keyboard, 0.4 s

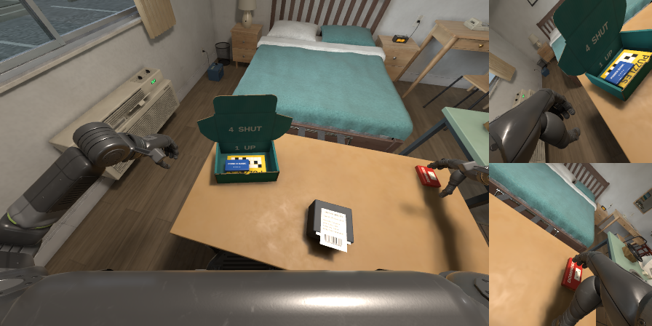R 723 542 300, 0 100 0, 35 0 94, 96, tips 15 -19 119, 21 112 121, 4 113 122, -12 113 118, -29 111 98. L -250 446 322, -1 100 1, -26 1 -97, 26, tips 15 -27 124, 21 -68 125, 4 -67 125, -12 -68 121, -27 -70 109. Base. Head 0 54. Camera 1410, 0 82 57, 100 0 0

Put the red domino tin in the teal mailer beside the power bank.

R> a4 r3 w2 L> a4 f2 w2 x1 B -6 -16 1.1
